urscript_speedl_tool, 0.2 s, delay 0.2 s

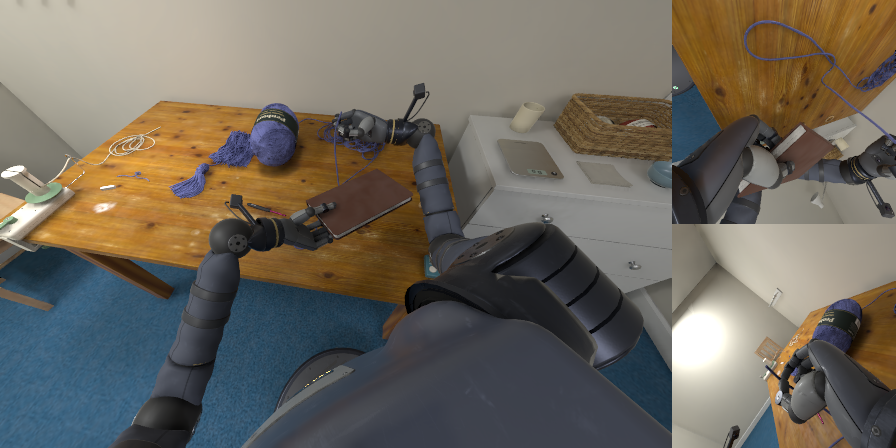R -4 305 522, -86 -1 -51, -51 0 86, 0, tips 17 40 107, 19 52 108, 7 44 68, -10 41 60, -21 40 55. L -9 397 337, 84 -21 50, -18 -98 -10, 11, tips 15 -35 123, 17 -62 125, 4 -60 125, -13 -58 121, -27 -57 108. Head -35 53. Camera 584, 0 80 60, 100 0 0

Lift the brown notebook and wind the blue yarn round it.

speedl(in_tool([0.000, 0.000, 0.000, 0.00, 0.00, 0.00]), a=5) # right
rq_move(255) # right
set_thumb([0.000, 0.000, 0.000]) # right
set_index([0.000, 0.000, 0.000]) # right
set_middle([0.000, 0.000, 0.000]) # right
set_ring([0.000, 0.000, 0.000]) # right
set_little([0.000, 0.000, 0.000]) # right
speedl(in_tool([0.000, 0.000, 0.000, 0.00, 0.00, 0.00]), a=5) # left
rq_move(255) # left
set_thumb([0.000, 0.000, 0.000]) # left
set_index([0.000, 0.000, 0.000]) # left
set_middle([0.000, 0.000, 0.000]) # left
set_ring([0.000, 0.000, 0.000]) # left
set_little([0.000, 0.000, 0.000]) # left
set_head([0.00, 0.00])
